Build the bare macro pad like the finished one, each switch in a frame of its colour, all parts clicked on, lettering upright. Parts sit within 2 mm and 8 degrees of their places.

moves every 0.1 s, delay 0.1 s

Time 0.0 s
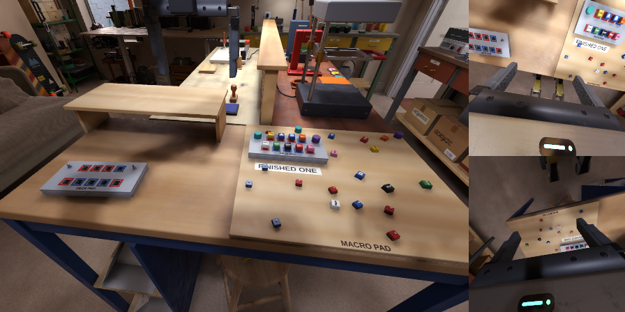C539 R561520278500600500401500513110e615487236 L487528339500600500599500487110e433485292 E507539

hold
R500498500 L500498500
R500491500e500491500 L500491500e500491500
R500483500e500482500 L500483500e500482500
R500477500e500478500 L500477500e500478500
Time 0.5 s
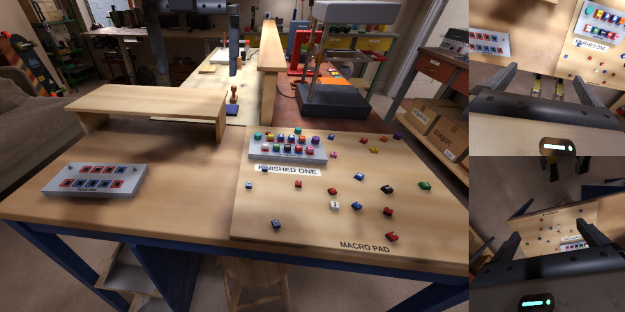C539 R561519278500600500401500513110e614488235 L487528339500600500599500487110e433487292 E507539

R500474500e499478500 L500474500e502478500
R500476500e499478500 L500476500e501479500
R500478500e500479500 L500478500e500479500
R500480500e500479500 L500479500e500479500
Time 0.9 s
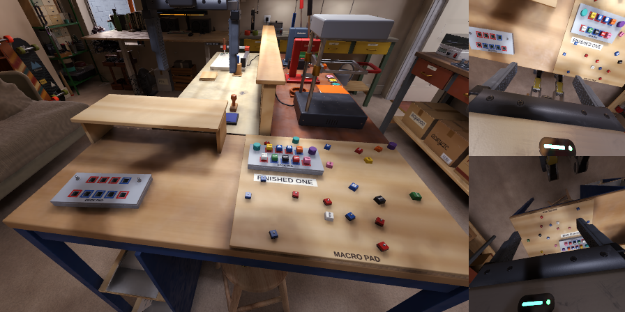C539 R561518278500600500401500513110e614488236 L487527339500600500599500487110e434486292 E507539

R500480500e500480500 L500480500e500479500
R500483500e501481500 L500484500e499480500
R500490500e502485500 L500490500e498484501
R500497500
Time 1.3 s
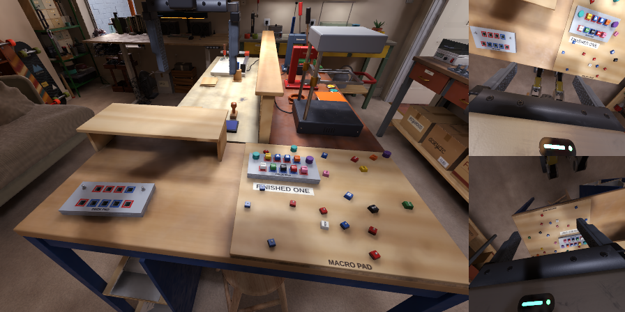C539 R561519278500600500401500513110e614488236 L487527339500600501599500487110e434486292 E507539

hold
hold
hold
hold
R502509503500504500460 L496500497
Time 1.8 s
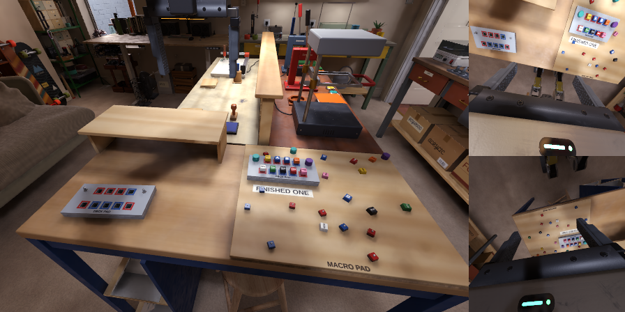C539 R561520278500600500401500513110e615487236 L487528339500600500599500487110e433486292 E507539

R505521506500508500460 L490501493499499500500
R508534509500513500460 L481503488499497500500
R510543513500517500460e513521507 L472504483500496500500
R512552515500521500471e514524508 L463505477500495500500
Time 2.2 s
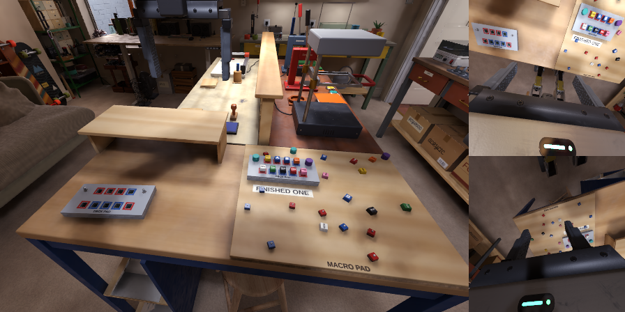C539 R563528280500600500403500524058e617491236 L483529336500600500599500489110e428485291 E507539

R513558516500523500500e512522506 L457506473500494500500
R513561516501524500500 L451508470500493500500
R513561516501524500500e511527509 L447508467500492501500e450514468
R512561515500524500500e510530512 L446508466499492501500e452519465
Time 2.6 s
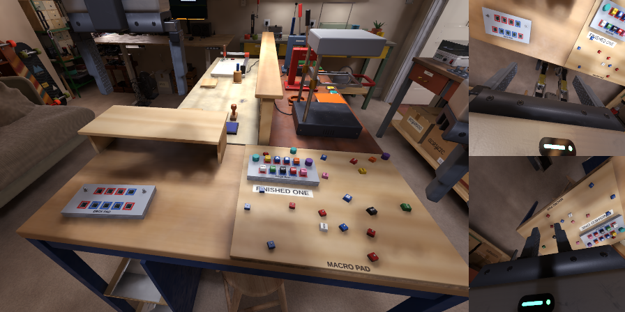C539 R568553287500600500417500555029e622501240 L465532325501600501600499498110e408488281 E507539

R512561515500524500500e508530512 L447508466499493500500e455526465
R512562514501524500500e506531512 L450508468499493500500e459536470
R511561513501524500500e504529512 L453507471499493501500e465541475
R510557512500522500500e502529513 L460506476499494501500
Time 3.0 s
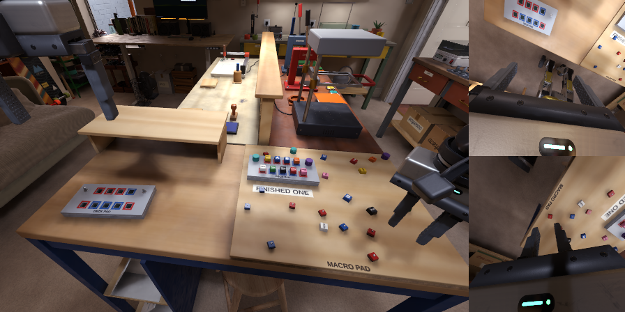C539 R574580294500600500441500581029e626514245 L442536311501600500600499509110e388500266 E507539

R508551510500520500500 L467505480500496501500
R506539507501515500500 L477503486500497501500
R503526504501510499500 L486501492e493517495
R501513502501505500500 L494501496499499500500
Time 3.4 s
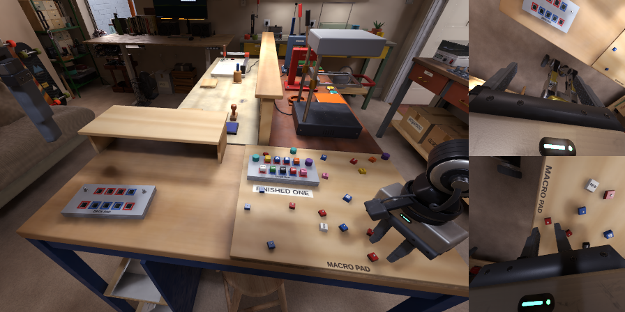C539 R577602297500600499467500595029e626524250 L428538302500600501599500515110e379514258 E507539

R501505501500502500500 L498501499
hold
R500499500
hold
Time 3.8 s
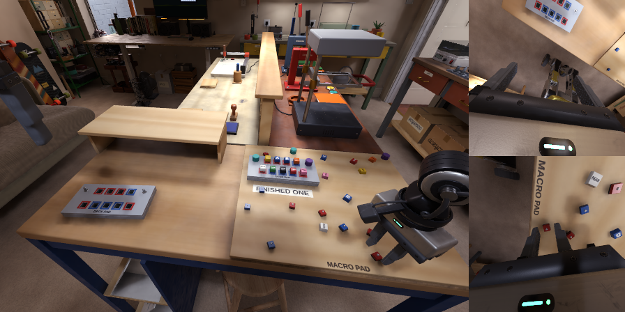C539 R577606298500600500472500596029e626525251 L426539301500600500599500516110e378516258 E507539

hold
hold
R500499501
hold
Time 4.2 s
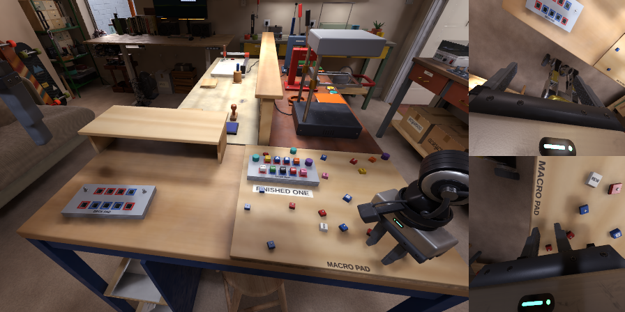C539 R577606298500600500472500596029e626525251 L426539301500600500599500516110e378516258 E507539

hold
hold
R518496502500499500500
R536493504e512510472
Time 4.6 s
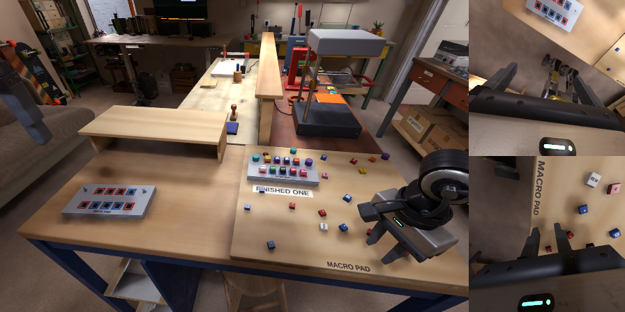C539 R578605298500600500472500596029e626525251 L426539301500600500599500516110e378516258 E507539

R543499505500499500500e510512474
R539507505500498500500e506508482
R523507503
R508503501 L499500500
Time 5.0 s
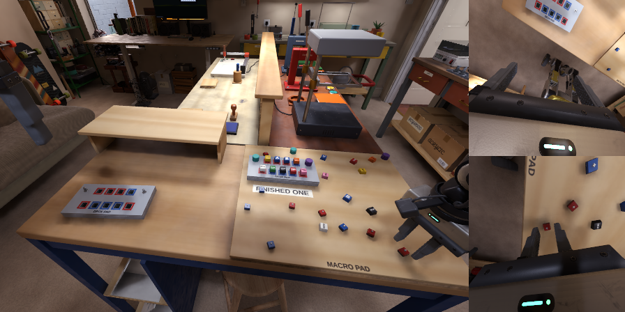C539 R595605300500600500470500595029e629528241 L426538301500600500599500516110e378516258 E507539

hold
hold
hold
hold
R499503500500501500481
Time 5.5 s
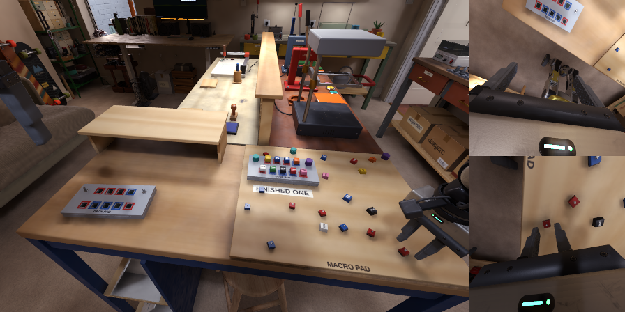C539 R596606300500600500470500595029e630529241 L426538301500600500599500516110e378516258 E507539

R499506500
R500508500
R500507500
R500504500
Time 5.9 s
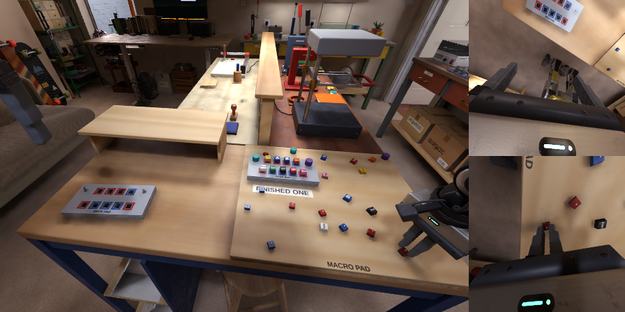C539 R595608300500600500470500596010e630529241 L426538301500600500599500516110e378516258 E507539

hold
hold
R500500500500500500490
hold
hold
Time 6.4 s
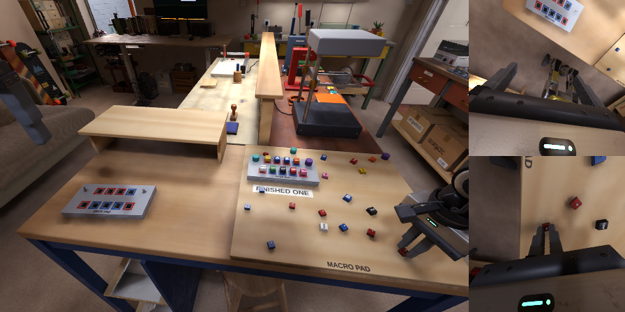C539 R595609300500600500470500596008e630529242 L426538301500600500599500516110e378516258 E507539

hold
R500495500
R500486500
R498478503
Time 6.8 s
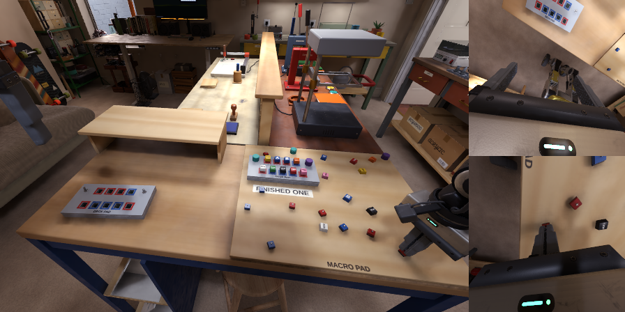C539 R595608300500600500470500596002e630529241 L426538301500600500599500516110e378516258 E507539

R496475507
R492475517
R486476530
R481482539e483485540
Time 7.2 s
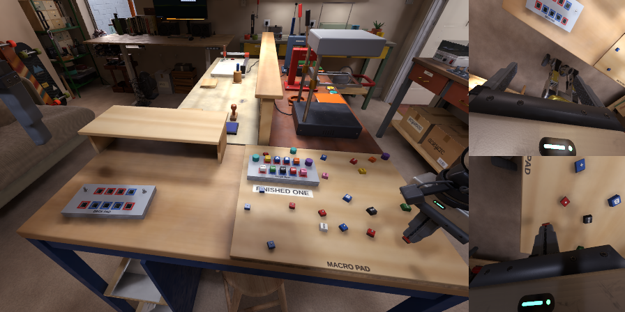C539 R594598304500600500471500596002e629527243 L426538301500600500599500516110e378516258 E507539

R479490543e478487544
R479496543e476492542
R480500539
R484500533
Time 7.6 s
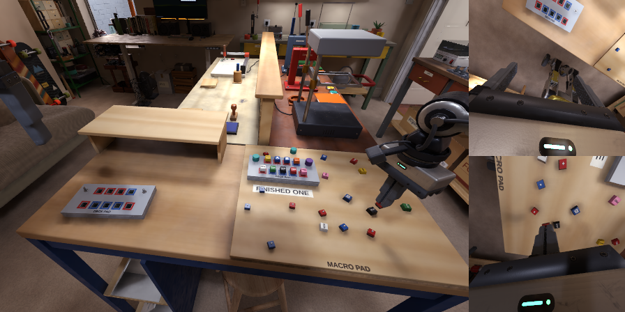C539 R585593322500600499471501596002e620522261 L426538301500600500599500516110e378516258 E507539

R489501524
R493500514
R497500505
hold
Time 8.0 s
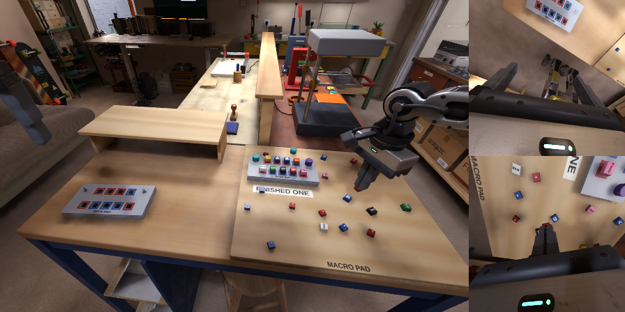C539 R580593333500600500470500596002e613522271 L426539301500600500599500516110e378516258 E507539

hold
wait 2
R501500500
hold
hold
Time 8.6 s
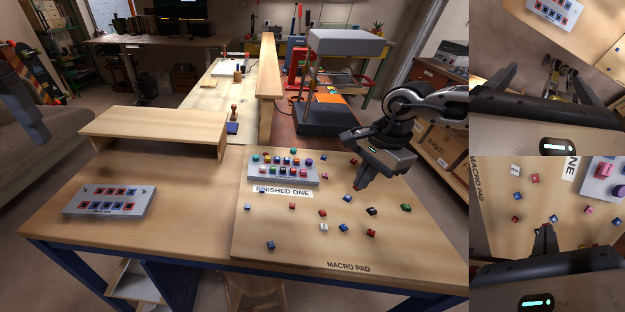C539 R580593333500600500470500596002e613522271 L426538301500600500599500516110e378516258 E507539

R500501500
hold
B499500500
B490500500
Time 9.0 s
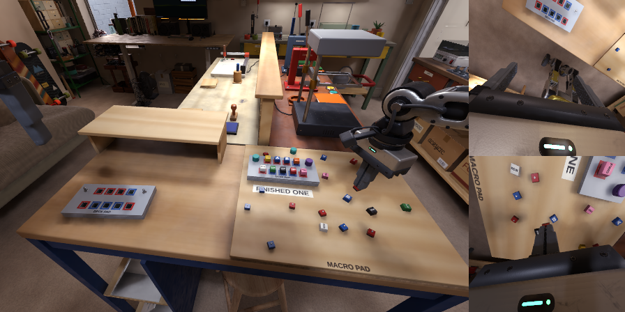C539 R580593333500600500471500596002e613522271 L426538301500600500599500516110e378516258 E507539

B475500501
B461500502
B453500502
B453500502
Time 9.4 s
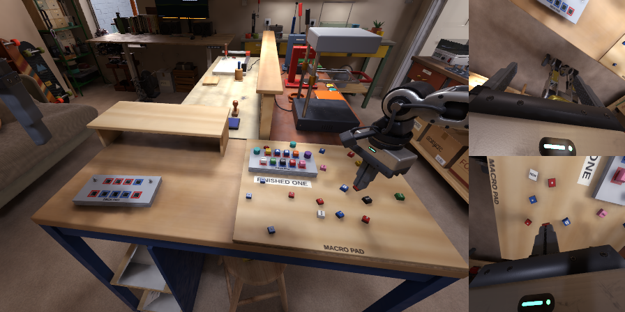C539 R580593333500600500470500596002e614522274 L426538301500600500599500516110e378516261 E507539

B462500501
B479500501
B495500503
B502500509
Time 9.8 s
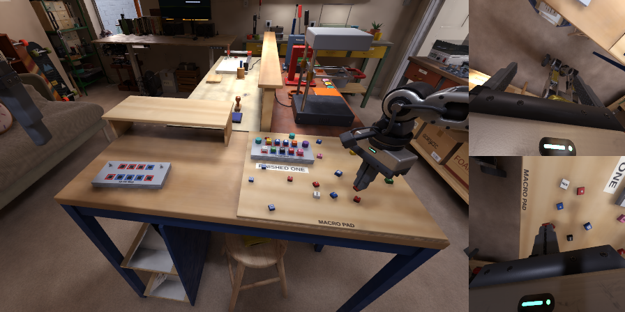C539 R580593333500600501470499596002e613522272 L426538301500600500599500516110e378516259 E507539

B502500520
R499499499 B501500531
B500500541
R499500501 L499500500 B499500550
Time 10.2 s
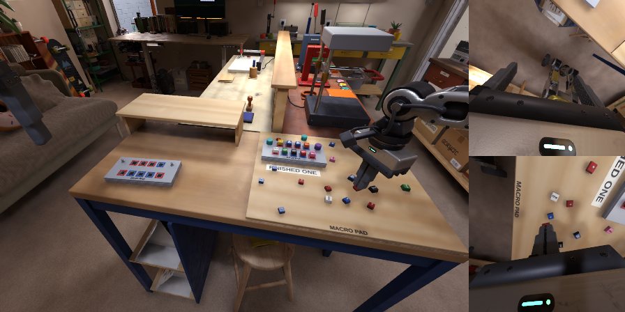C539 R580593333500600500471500596002e614522269 L426538301500600500599500516110e379516260 E507539

R499500501 B499500558
B500500565
B500500571
B500500575
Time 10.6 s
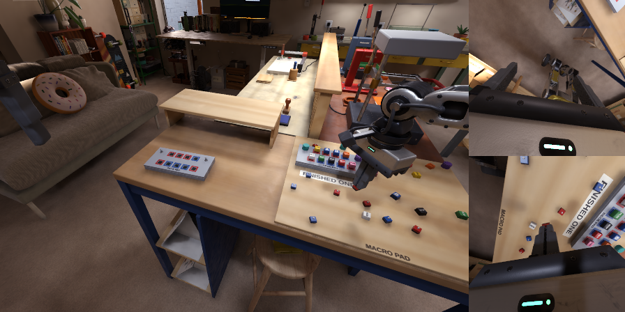C539 R579593333500600500470500596002e614522268 L426538301500600500599500516110e379516261 E507539

B500500578
R499500500 L500500499500499500500 B500500579
B500500579
B500500578
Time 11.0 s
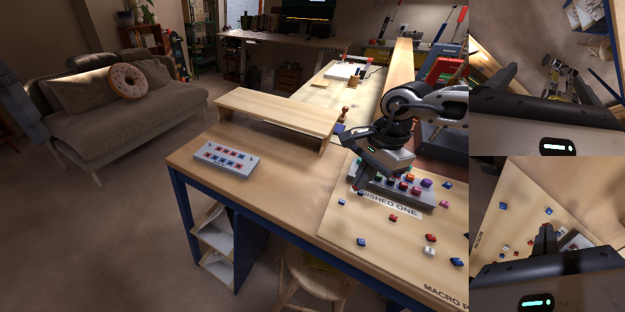C539 R579593333500600500470500596002e614522268 L426538300500600500599500517110e379516262 E507539

B500500575
B500500570
B500500564
B500500557
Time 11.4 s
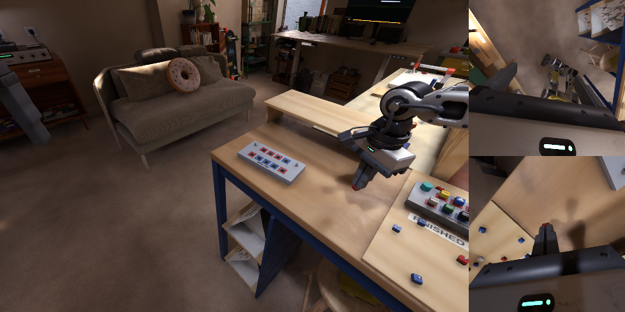C539 R579593333500600500471500596002e614522269 L426538300501600500599500517110e379516261 E507539

R501500499 B500500549
L500500501 B500500540
B500500530
R501500500 B500500519
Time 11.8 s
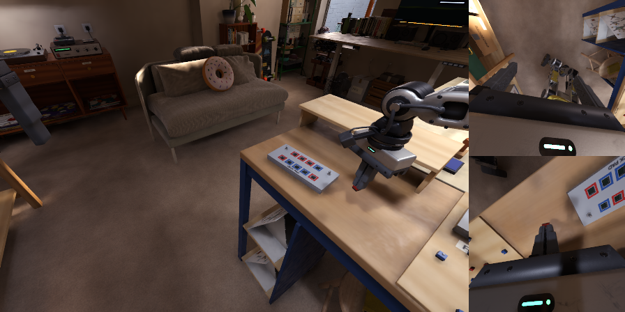C539 R579593333500600500470500596002e614522270 L426538301501600500599500517110e378516259 E507539

L501500500 B500500508
L502500500500501501500
R501500500
L500500500500500500500
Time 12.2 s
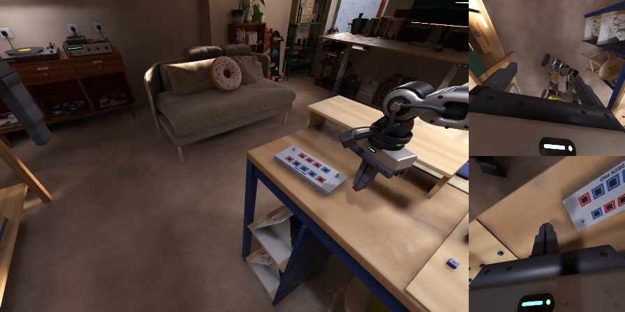C539 R580593333500600500471500596002e613522271 L426538301500600500599500516110e378516258 E507539

hold
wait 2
E499500
E486503
E459510
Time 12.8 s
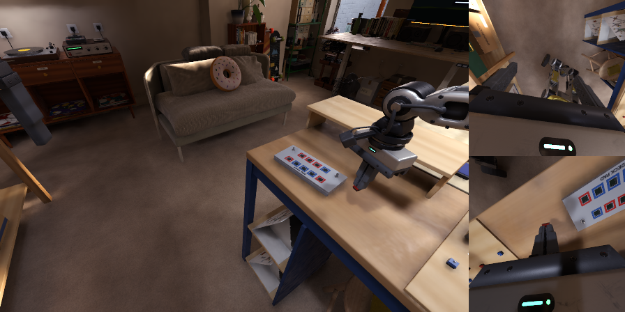C539 R580593333500600500470500596002e613522271 L426538301500600500599500517110e378516258 E507539

E424518
E395524
E381528
E385527
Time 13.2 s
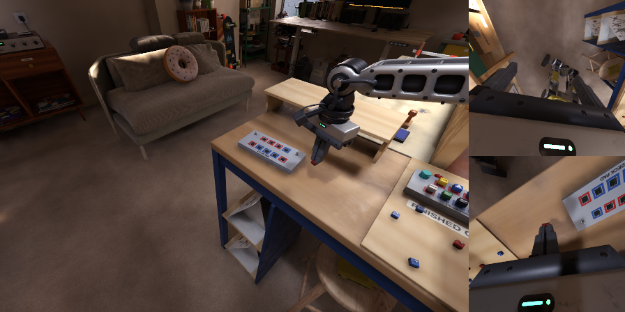C542 R550592350500600500447500585002e598521299 L410537279500600500591500541110e374515226 E492542

E407522
E442513
hold
hold
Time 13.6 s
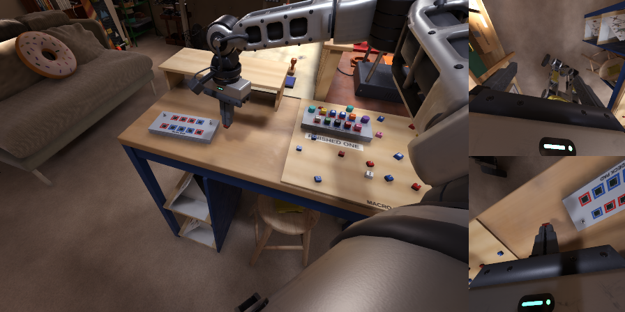C548 R495590360500600500416500555002e560519333 L397535237500600500565500576110e387512174 E468548

hold
hold
hold
hold
R497500501500505500500
